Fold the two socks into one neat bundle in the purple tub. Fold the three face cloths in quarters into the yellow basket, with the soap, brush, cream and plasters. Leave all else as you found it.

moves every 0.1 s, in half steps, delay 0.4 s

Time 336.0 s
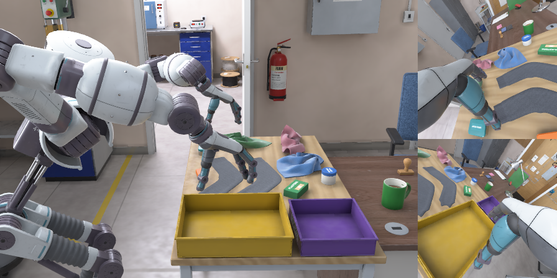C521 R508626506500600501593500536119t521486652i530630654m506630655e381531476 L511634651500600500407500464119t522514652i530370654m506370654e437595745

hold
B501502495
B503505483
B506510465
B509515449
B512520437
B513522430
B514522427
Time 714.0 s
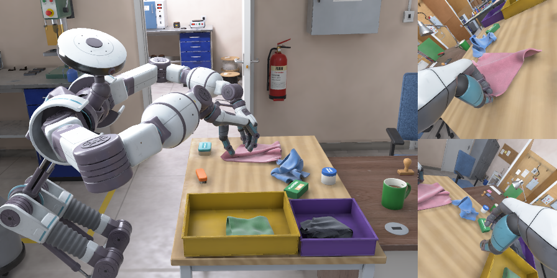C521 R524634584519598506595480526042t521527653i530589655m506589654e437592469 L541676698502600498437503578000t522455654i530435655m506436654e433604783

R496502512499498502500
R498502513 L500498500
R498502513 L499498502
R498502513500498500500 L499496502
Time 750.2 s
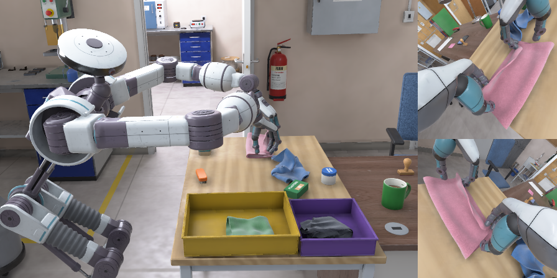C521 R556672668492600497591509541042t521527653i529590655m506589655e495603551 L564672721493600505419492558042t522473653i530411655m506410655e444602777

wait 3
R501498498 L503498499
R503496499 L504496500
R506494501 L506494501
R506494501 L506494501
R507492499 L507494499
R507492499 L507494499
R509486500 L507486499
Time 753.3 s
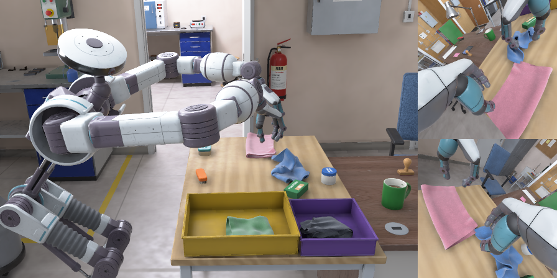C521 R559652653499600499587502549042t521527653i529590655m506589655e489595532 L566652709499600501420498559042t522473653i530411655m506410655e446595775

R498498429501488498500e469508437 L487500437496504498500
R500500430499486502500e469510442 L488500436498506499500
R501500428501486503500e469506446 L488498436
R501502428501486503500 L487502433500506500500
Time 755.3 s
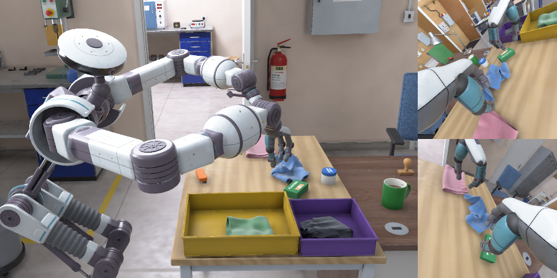C521 R560650594503600504564495577042t521527653i529590655m506589655e464604489 L555650653504600497427505568042t522473653i530411655m506410655e462590761

L507504490
L507504490498502499500
L505504489
L505504491
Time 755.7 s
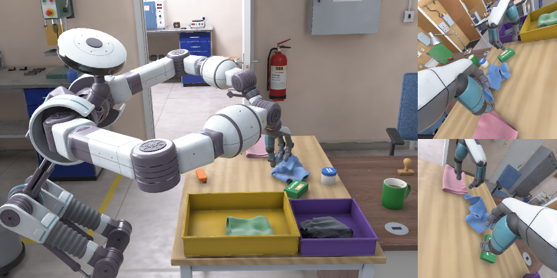C521 R560650594503600503564495577042t521527653i529590655m506589655e464604489 L556651652504600496427505568042t522473653i530411655m506410655e462591760

L505504491
L506504492498500499500
L506504492
L506504492499500497500
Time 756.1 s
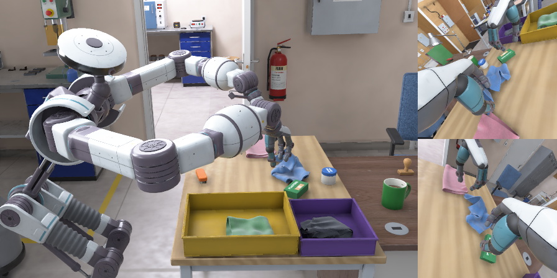C521 R560650594503600503564495577042t521527653i529590655m506589655e464604489 L557651650504600495428506569042t522473653i530411655m506410655e464591759

L507504490
L507506490
L507506490498500499500e507498495
L506506492e506498496
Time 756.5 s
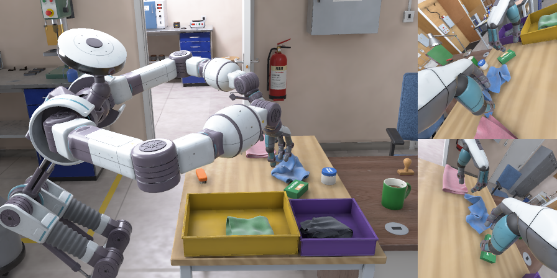C521 R560650594503600503564495577042t521527653i529590655m506589655e464604489 L559652648505600495428507569042t522473653i530411655m506410655e465592758

L506506492e505498496
L505508494498500499500
L506506492
L505506491499500497500
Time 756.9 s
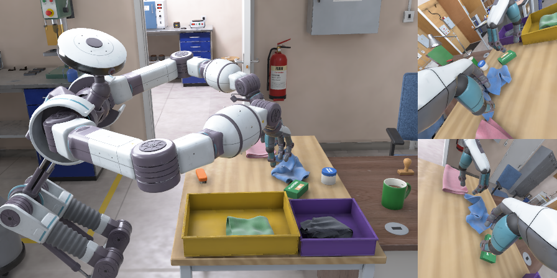C521 R560650594503600503564495577042t521527653i529590655m506589655e464604489 L560654647506600494428508569042t522473653i530411655m506410655e466592756

L505506491
L505508491498500499500
L506508492498500499500
L506506492
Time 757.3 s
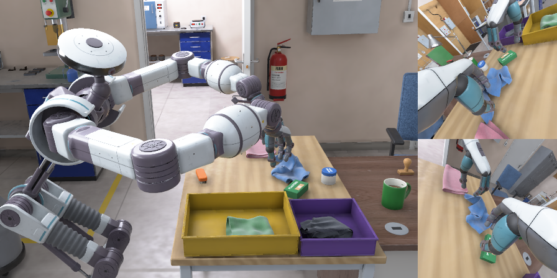C521 R560650594503600503564495577042t521527653i529590655m506589655e464604489 L561655645507600493428510569042t522473653i530411655m506410655e467593755

L506506492499500497500
L506506492
L505508494
L505508494498500499500
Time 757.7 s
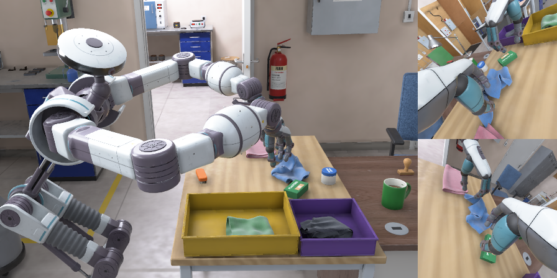C521 R560650594503600503564495577042t521527653i529590655m506589655e464604489 L562656643507599492428510569042t522473653i530411655m506410655e468594754

L503510495
L503510495498500499500
L503510495
L505510494499500497500
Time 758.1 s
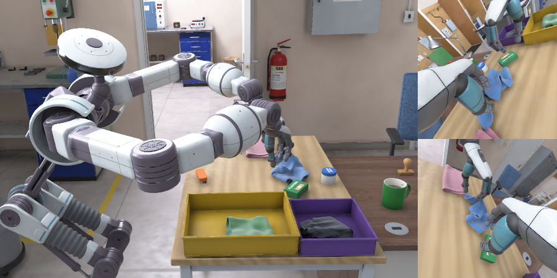C521 R560650594503600503564495577042t521527653i529590655m506589655e464604489 L563658642508599492428512569042t522473653i530411655m506410655e469594753

L505510494
L505510496498500499500
L505508496498500499500
L503510495
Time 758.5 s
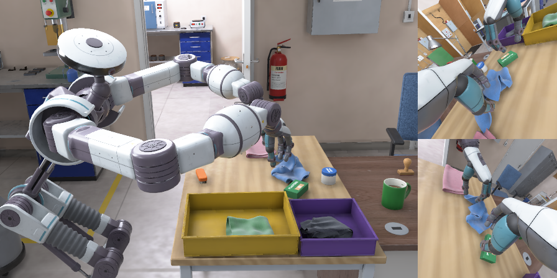C521 R560650594503600503564495577042t521527653i529590655m506589655e464604489 L564660640509599491428513569042t522473653i530411655m506410655e470596753

L502512496499500497500
L502512496e500500500
L502512496498500499500e500500500
L502510496498500499500
